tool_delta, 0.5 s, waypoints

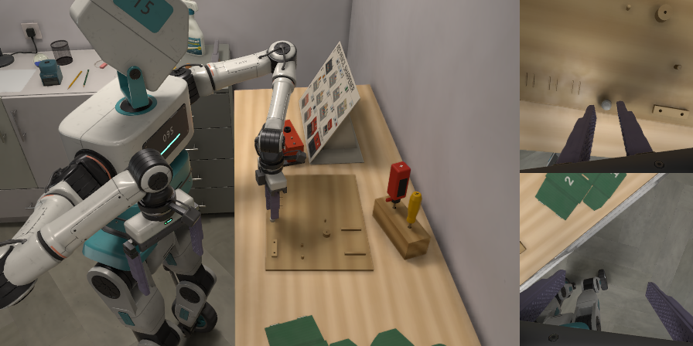R -201 793 653, 0 100 0, -69 0 -72, 128. L 12 1043 1074, 0 100 0, 29 -1 -96, 34. Base. Camera 1094, -2 64 77, 100 3 0

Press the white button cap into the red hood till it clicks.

L500500530501500501500 B500500500
